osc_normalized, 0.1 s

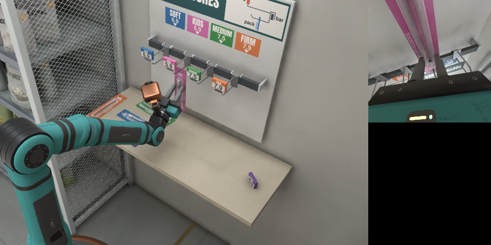R 703 222 238, 82 42 39, -45 89 -1, 25. Camera -11 -777 1111, 46 60 -65, 82 -58 4

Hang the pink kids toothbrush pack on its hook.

[0.000, 0.000, 0.000, 0.000, 0.000, 0.000, 0.25]
